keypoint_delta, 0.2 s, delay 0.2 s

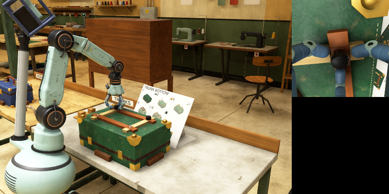R -178 587 1605, -1 100 -1, 98 1 19, 39, tips 0 -27 133, 24 13 133, -24 14 132. Base. Camera 774, 0 31 95, 100 1 0

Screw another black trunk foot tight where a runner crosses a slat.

R499501499534500465469499540t500500500i500500500m500500500 B500500500
